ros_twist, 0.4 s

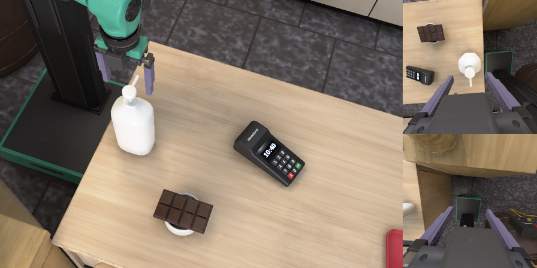R 415 7 303, 0 0 -100, 0 -100 0, 80. L 262 425 271, 0 0 -100, 0 -100 0, 80. Camera 729 685 1063, -45 -9 -89, -31 95 6

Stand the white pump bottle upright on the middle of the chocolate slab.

right_twist: {linear: {x: 0.000, y: 0.000, z: 0.000}, angular: {x: 0.00, y: 0.00, z: 0.00}}
right_gripper: {position: 0.080}
left_twist: {linear: {x: 0.001, y: 0.002, z: -0.117}, angular: {x: 0.01, y: 0.00, z: 0.00}}
left_gripper: {position: 0.058}
